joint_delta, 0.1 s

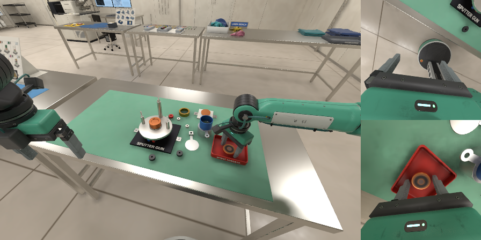R joints 93 52 -100 121 -92 83 -50, 482 -218 20, -1 0 -100, 88 48 -1, 62. L joints 106 72 -76 138 116 -105 70, 347 299 207, 0 0 -100, 0 -100 0, 110. Torso joints 547. Camera 137 -2 502, 74 -2 -68, -3 -100 0

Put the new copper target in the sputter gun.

R521499511498525517497500 L499501500501499501500500 T501
